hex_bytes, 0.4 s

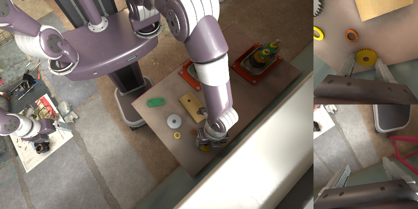R -485 592 88, 0 100 0, 91 0 42, 94. L 157 616 39, 2 97 -26, 100 0 8, 58. Base. Camera 1453, -8 94 34, 100 8 0

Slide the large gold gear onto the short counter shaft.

80080080080080080000087A80F71580F8078377E2800800800
